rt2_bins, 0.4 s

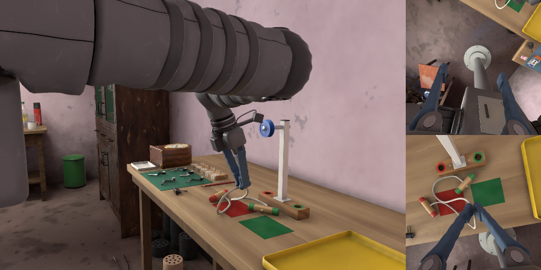R 632 36 110, 34 -6 -94, -25 -97 -3, 2. L 296 167 441, 0 0 -100, 9 -100 0, 124. Camera 49 -542 358, 61 78 -14, 79 -61 0

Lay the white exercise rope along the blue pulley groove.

0 133 130 159 140 111 72 255 128 128 128 128 128 128 0
